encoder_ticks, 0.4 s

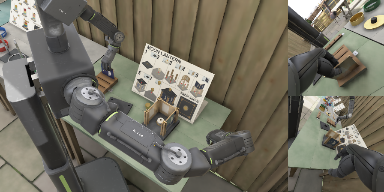R joints 69 61 -84 67 124 -74 -96, 504 -361 1054, 0 0 -100, -3 100 0, 18, tips 12 17 105, 13 61 105, 5 36 62, -8 33 55, -18 33 50. L joints 64 65 -113 79 114 -72 -149, 308 410 904, 0 0 -100, 87 50 0, 5, tips 13 -30 105, 17 -48 106, 4 -49 105, -11 -48 102, -23 -48 92. Torso joints 916. Base. Camera 18 -743 2020, 27 59 -76, 91 -41 1
2830,2736,1087,2814,3460,1205,956,18,12,17,105,13,61,105,5,36,62,-8,33,55,-18,33,50,2774,2790,765,2944,3346,1233,357,5,13,-30,105,17,-48,106,4,-49,105,-11,-48,102,-23,-48,92,916,0,0,2048

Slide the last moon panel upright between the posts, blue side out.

2830,2737,1087,2814,3460,1205,957,18,13,17,105,13,61,105,5,36,62,-8,33,55,-18,33,50,2774,2790,765,2944,3346,1233,357,0,13,-35,104,17,-42,105,3,-45,105,-10,-45,102,-23,-44,92,916,0,0,2048
